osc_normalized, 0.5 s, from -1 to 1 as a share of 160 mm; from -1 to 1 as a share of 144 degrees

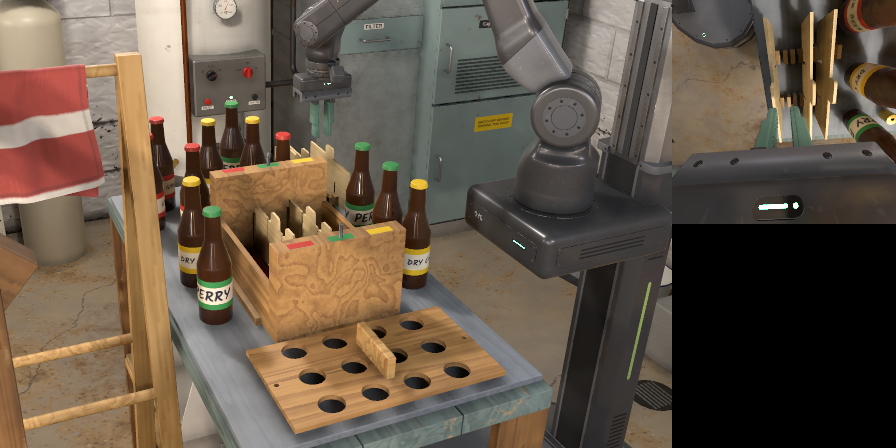R 368 -378 156, -1 0 -100, 100 -1 -1, 15. Base. Camera 1049 1099 741, -39 -81 -44, -90 43 3

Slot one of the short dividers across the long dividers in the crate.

[-0.065, 0.011, -0.300, 0.000, 0.000, 0.000, 0.72, 0.000, 0.000, 0.000]
